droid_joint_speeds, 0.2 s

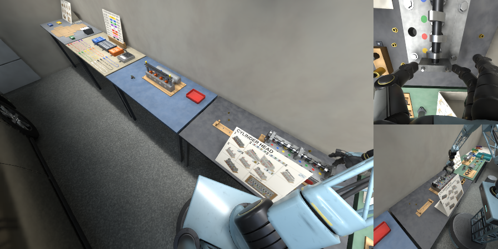R joints 42 42 -7 102 8 36 -33, 519 -492 154, 0 0 -100, 93 -36 0, 80, tips 0 -54 176, 30 95 176, 0 49 178, -30 95 176. Torso joints 637. Base. Camera 8 228 938, 54 20 -82, 35 -94 0

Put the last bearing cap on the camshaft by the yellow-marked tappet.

[-0.01, -0.10, -0.02, 0.00, -0.02, 0.10, 0.01, 0.46, 0.000, -0.053, 0.005, 0.000, 0.122, -0.071, 0.000, -0.045, 0.001, 0.000, 0.121, -0.075, 0.000, 0.000, 0.000, 0.00]
